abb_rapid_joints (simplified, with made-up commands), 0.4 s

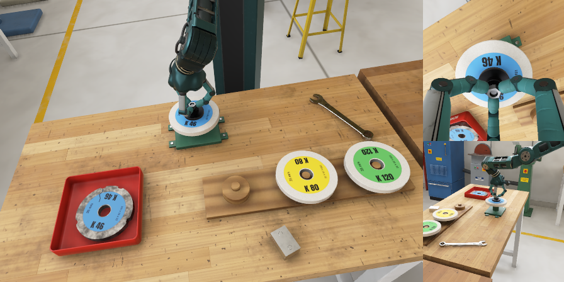R joints -21 52 30 -29 -109 -48, 559 133 109, 0 0 -100, 39 92 0, 19, tips 0 -17 135, 16 9 136, -15 9 136. Torso joints 842. Base. Camera 1069 480 697, -55 -32 -77, -41 91 -9
MoveAbsJ [-21.5,51.7,29.9,-29.4,-109.4,-48.3], v10, fine, tool0;
g_MoveTo 18.6;
Set_thumb [0.0,-17.2,135.5];
Set_index [15.7,9.0,135.8];
Set_middle [-15.2,8.8,135.9];
Set_torso [841.9];
Set_base [0.0,0.0,0.0];

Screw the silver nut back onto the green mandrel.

MoveAbsJ [-21.4,52.1,29.1,-29.1,-109.0,-48.3], v10, fine, tool0;
g_MoveTo 24.7;
Set_thumb [0.0,-20.3,134.9];
Set_index [17.8,10.7,135.8];
Set_middle [-17.7,10.0,135.3];
Set_base [0.1,0.0,0.0];
